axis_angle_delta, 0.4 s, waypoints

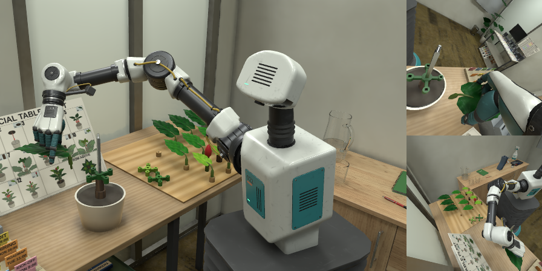R 516 -437 236, 6 -1 -100, 36 93 1, 55, tips 15 -1 125, 15 94 126, 6 44 65, -10 42 57, -22 42 52. Base. Camera 685 782 823, -43 -81 -40, -89 45 6

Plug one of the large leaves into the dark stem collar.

position: -3.2 5.1 3.5; rotation: 0.07 -0.17 0.98 16.7; gripper: 4.0; thumb: 0.0 0.6 0.1; index: 0.0 -0.6 0.1; middle: 0.0 0.0 0.0; ring: 0.0 0.0 0.0; little: 0.0 0.0 0.0
base: 0.0 0.0 0.0
